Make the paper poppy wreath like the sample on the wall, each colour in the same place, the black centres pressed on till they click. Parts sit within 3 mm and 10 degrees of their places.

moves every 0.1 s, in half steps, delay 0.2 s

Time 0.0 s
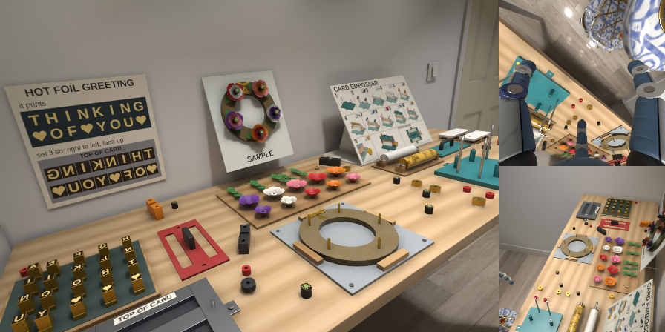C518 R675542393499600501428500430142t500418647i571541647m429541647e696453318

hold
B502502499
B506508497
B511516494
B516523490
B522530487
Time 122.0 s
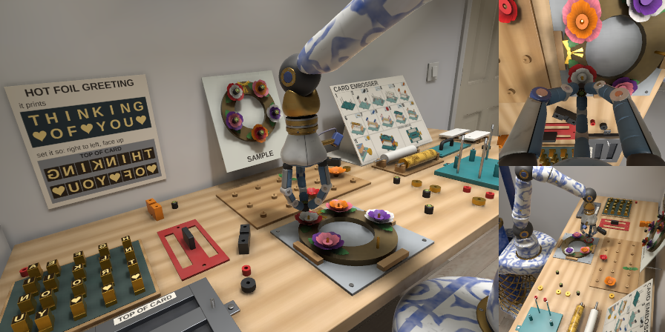C518 R523566382500600501499501400011t500486645i511506646m488507645e576469331

R500510500
R494510499
R495510497
R498510498
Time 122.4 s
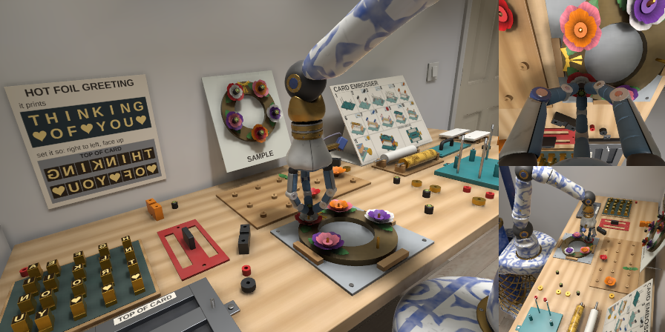C518 R524569382500600501499501400011t500486645i511506646m488506645e575469332

R500510500
R502512500
R502514500
R500514500
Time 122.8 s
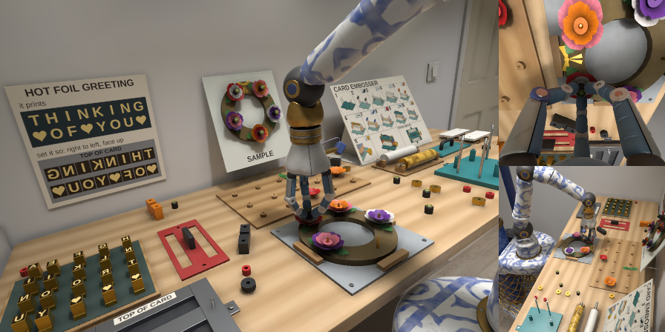C518 R524571382500600501499501400011t500486645i511506646m488506645e574469332

R500514500
R500514500
R500512500498500500500
R500506500
R502500500
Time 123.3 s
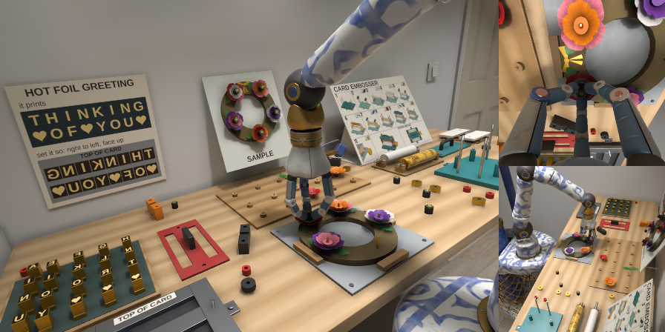C518 R524572382500600501499501400011t500486645i511506645m489506645e574469332

hold
hold
R500508500t500520489i475486481m525486482
R500514498502500500500t500521488i473485480m526485481
R500518498i473485479m526485480
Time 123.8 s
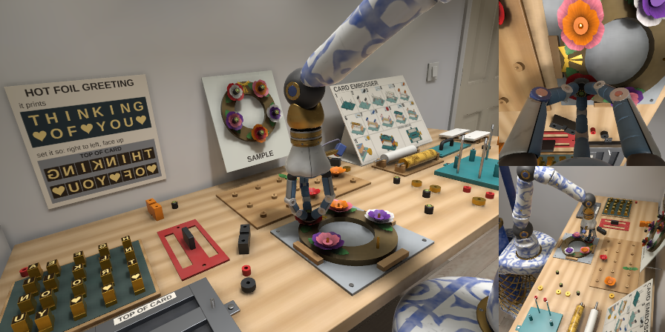C518 R524572382500600500499500400011t500486645i511506645m488506645e574469332

R500520498
R500520500
R500518500
R500510500
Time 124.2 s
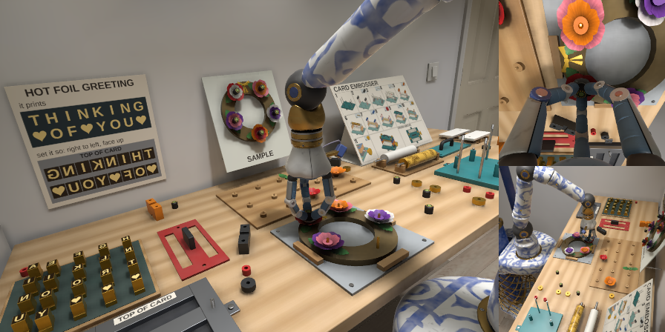C518 R524572382499600502499502400010t500486645i511507645m489506644e574469332

R500502498
R500500498
hold
hold
Rt500511495i486492492m514492492
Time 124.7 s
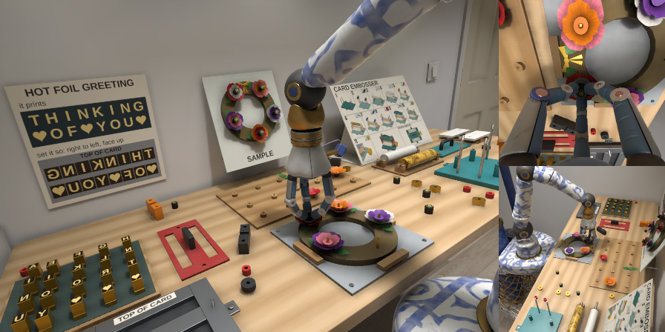C518 R524572382500600501499501400013t500484645i512507646m487507645e575469332

Rt500500499i499500500m501500500
Rt500499500i501500500m499500500
Rt500499500i501501500m499501500
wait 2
R502490500i499500499
R502472500m501500499
R523464505500510500500
R560470509498526500500t500501499m501499499
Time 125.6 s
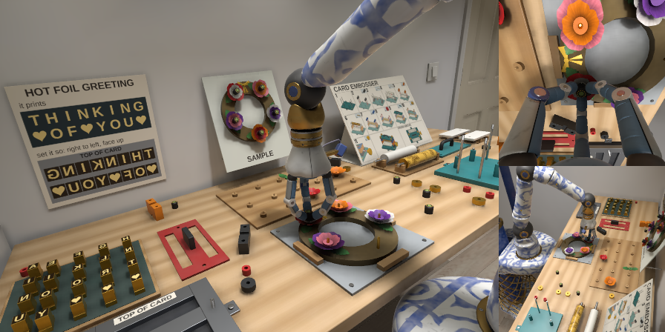C518 R524570382500600501499501400016t500483646i513508645m486508645e576469331

R589486513498538500500t500499500i501500501m499500501
R603502514500544500500i503501501m498501501
R607510515500546500500t500498501m497502501
R607512515498546498500t500498501i503501501m498502501
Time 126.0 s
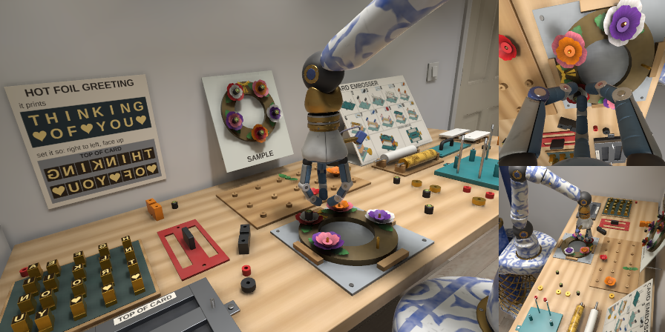C518 R538566384500600500478500402015t500484645i513508645m486508645e586467327

R609512515498546498500
R608512513500546498500
R608512513500546498500
R607514515498546498500
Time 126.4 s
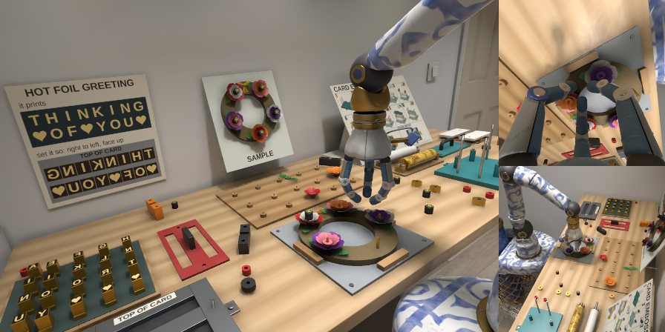C518 R564568388499600500442499418021t500482646i516509646m484510646e595466324

R603512516498544498500
R595510514500540498500m499500500
R578508510500534498500
R556508508500524498500
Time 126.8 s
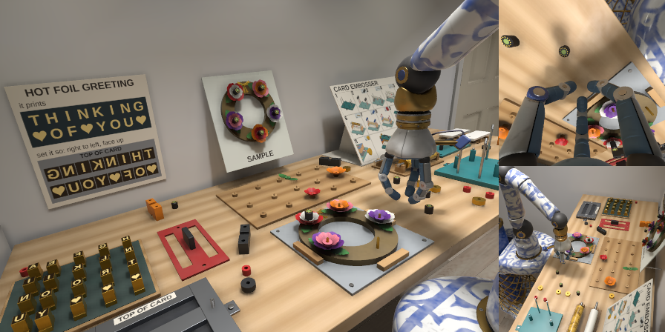C518 R584571391499600499422499438021t500482646i516509646m484510646e597466323

R533504507500514498500
hold
R504500501
hold
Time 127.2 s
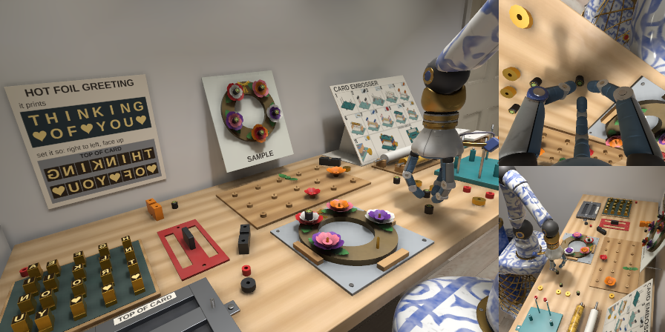C518 R594572393499600500413499451021t500481646i516509646m483510646e597466324

hold
Rt500494500i505504500m495503500
hold
Rt500495500i505503500
hold
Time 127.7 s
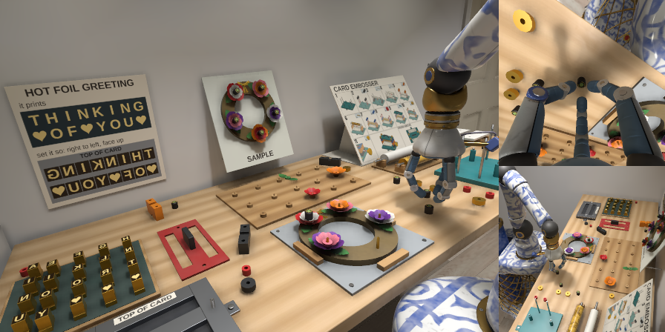C518 R595572393500600500413500451029t500477646i519511646m480511646e597466324

R500508500
R500524502
R497532503
R497532503
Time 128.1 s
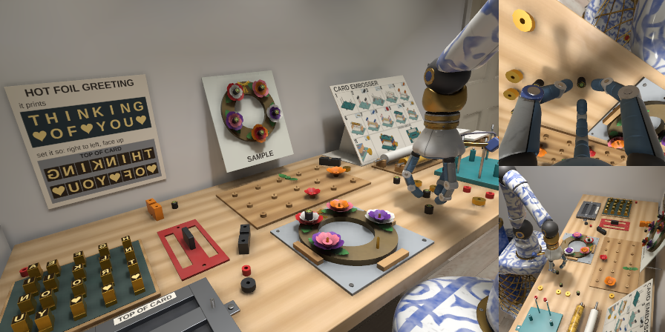C518 R595573393500600499413499451034t500475646i522513646m479512646e595466326

R500522502
R500510500
hold
hold
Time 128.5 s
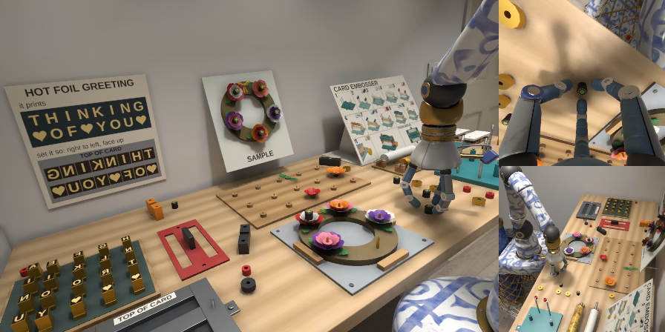C518 R594579393500600499413500451034t500475646i522513646m478512646e593467330

hold
Rt500505500i496498500m504498500
hold
Rt500505500i496498500
Rt500505500i496497500m504498500
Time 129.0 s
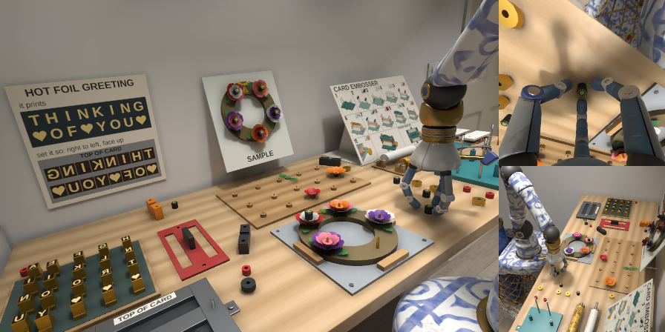C518 R594579393500600500413500451030t500478647i520512647m480512646e593467329

Rt500505500i496497500m504498500
Rt500505500i496497500m504498500
Rt500505500i496498500m504498500
Rt500505500i495498500m504497500
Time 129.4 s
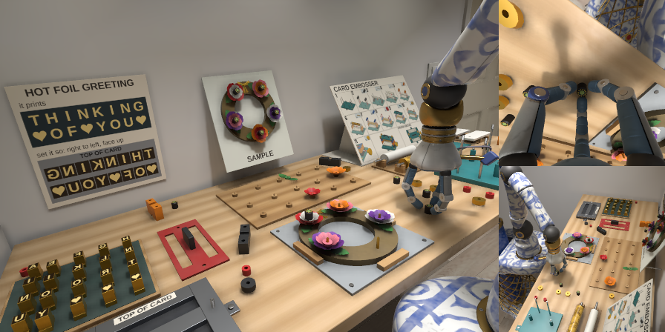C518 R594579393500600500413500451019t500484647i516509647m484509646e593467329

Rt500501499i498499499m501499499
Rt500506496i491495495m508495495
Rt500512493i484491490m516491490
Rt500516491i480489487m520489487
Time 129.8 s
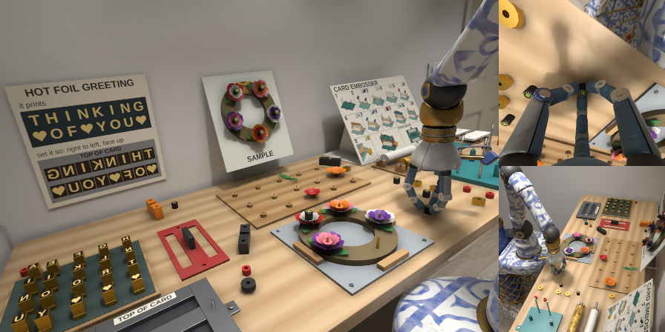C518 R594579393500600500413500451014t500487646i513508647m486508646e593467329

R500492500500502498500t500515492i481489488m519489488
R498478500
R483464492500500500500t500514493
R461456483
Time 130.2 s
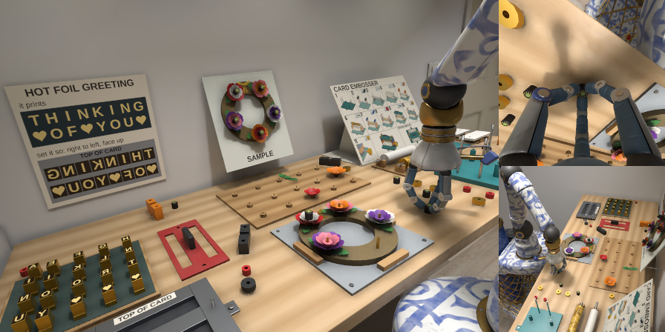C518 R594578393500600500412500452011t500488645i512507646m487508646e594467328

R440458475
R425468470
R417476466
R415478466
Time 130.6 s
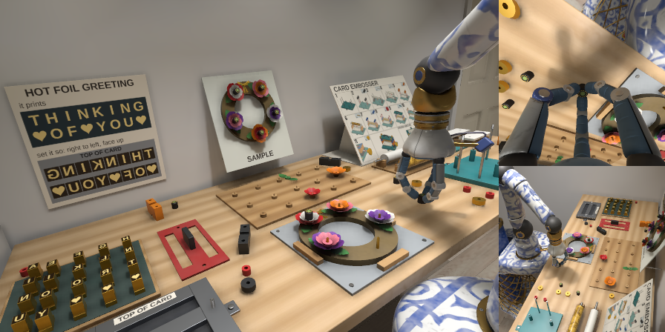C518 R584569389500600500412500452011t500488646i512507646m487508646e600466319

R421480467
R428482472500500502500
R443486478
R459490483
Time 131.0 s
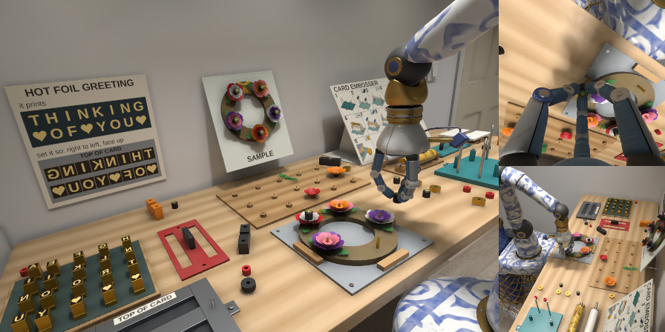C518 R567565382501600500413501452011t500488646i512507646m487508646e601467317

R475494491
hold
hold
hold
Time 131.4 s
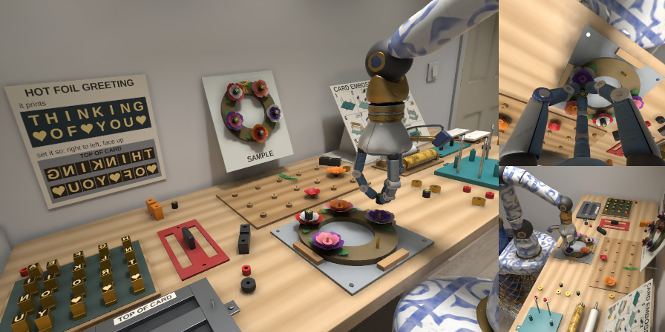C518 R559563378500600500412500452011t500488646i512507646m487508646e600467317

hold
hold
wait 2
R504510499t500517490i477487484m523486485
R507518497t500518489i476487483m524486483
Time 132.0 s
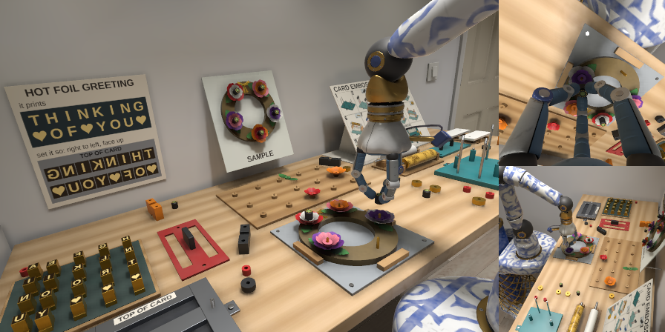C518 R559563379500600500413500452011t500488646i512507646m487508646e600467317

R509520498
R507520497
R502516500
R497510503
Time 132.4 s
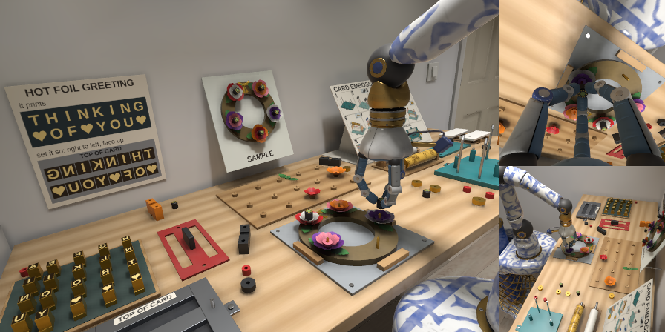C518 R561566378500600500412500452011t500488645i512507646m488508645e600466318

R495510503
R495510503
R498510502
R500512500
